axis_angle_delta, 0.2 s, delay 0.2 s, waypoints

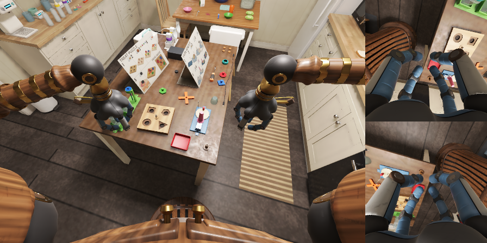R 468 -275 358, 0 0 -100, -71 71 0, 26, tips 0 -23 179, 23 0 179, 0 23 179, -23 0 179. L 469 265 359, 0 0 -100, 71 71 0, 32, tips 0 26 179, 25 0 179, 0 -26 179, -26 0 179. Base. Head 0 57. Camera 106 -3 938, 54 0 -84, 0 -100 0

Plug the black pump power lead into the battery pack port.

right position: 0.0 0.4 0.0; rotation: 0.25 -0.97 -0.08 0.1; gripper: 2.7; index: 0.0 0.0 0.0; middle: 0.0 0.0 0.0; ring: 0.1 0.0 0.0
left position: 0.0 0.4 -0.2; rotation: -0.97 0.25 0.05 0.1; gripper: 3.2; thumb: 0.0 0.1 0.1; index: 0.0 0.0 0.0; middle: 0.0 0.0 0.0; ring: 0.0 0.0 0.0
base: -0.2 -2.0 1.8
head: -0.1 0.0
